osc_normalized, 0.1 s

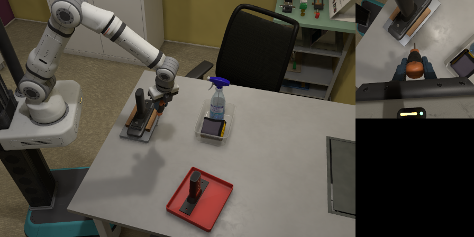R 541 -69 236, -15 21 -97, 89 45 -4, 31. Base. Camera 551 -1079 1199, 4 69 -72, 100 -7 -1

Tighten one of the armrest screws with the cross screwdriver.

[-0.109, 0.068, 0.050, -0.045, -0.019, -0.073, 0.61, 0.000, 0.000, 0.000]
